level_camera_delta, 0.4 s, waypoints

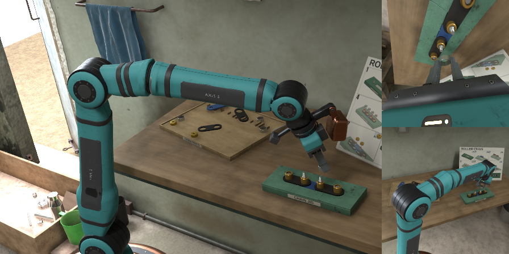R 243 850 1304, 36 93 3, -7 0 100, 24. Camera 1809, -7 46 88, 99 14 0

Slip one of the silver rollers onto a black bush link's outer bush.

R531528464500500500476
